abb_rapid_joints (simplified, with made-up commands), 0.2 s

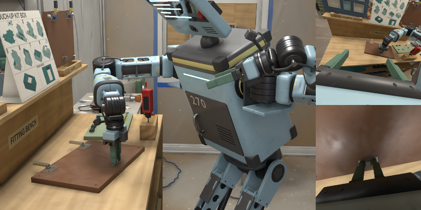R joints 114 29 -106 108 85 -75 129, 443 -105 37, -1 0 -100, -76 -65 0, 24. L joints 113 117 -58 135 145 -50 -32, 330 331 397, 61 -69 -39, -75 -66 -1, 110. Torso joints 427. Base. Camera 1011 1200 600, -48 -84 -24, -87 50 0
T_ROB_R: MoveAbsJ [113.8,29.4,-106.0,108.1,84.5,-74.7,128.6], v10, fine, tool0;
T_ROB_R: g_MoveTo 23.9;
T_ROB_L: MoveAbsJ [112.8,116.6,-57.9,135.1,144.7,-50.3,-32.4], v10, fine, tool0;
T_ROB_L: g_MoveTo 110.0;
Set_torso [426.8];
Set_base [0.0,0.0,0.0];

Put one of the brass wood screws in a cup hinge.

T_ROB_R: MoveAbsJ [115.0,29.8,-104.9,108.8,85.9,-76.0,128.6], v80, fine, tool0;
T_ROB_R: g_MoveTo 27.9;
Set_base [-0.2,0.0,0.0];
